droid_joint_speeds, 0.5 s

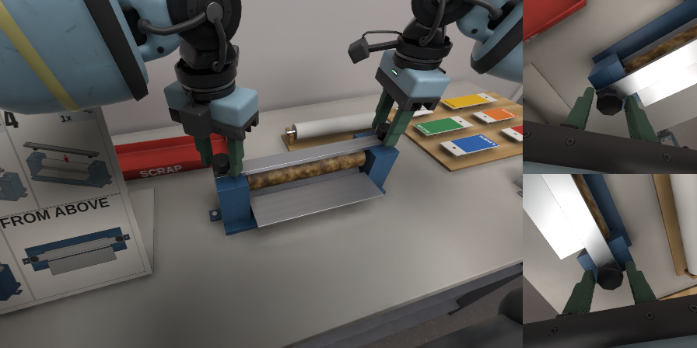R joints 132 60 -84 101 -81 104 -34, 502 -345 132, 1 0 -100, 97 -23 1, 43. L joints 135 4 -88 78 -76 95 33, 500 -45 132, 0 -1 -100, -68 -74 1, 43. Torso joints 367. Base. Head -16 45. Camera 206 -23 391, 68 -20 -70, -28 -96 0

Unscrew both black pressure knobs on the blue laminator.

[0.08, 0.00, -0.11, -0.01, 0.03, -0.04, 2.09, 0.61, -0.07, 0.00, 0.10, 0.01, -0.09, 0.07, -2.07, 0.61, 0.000, 0.000, 0.000, 0.000, 0.00, 0.00]
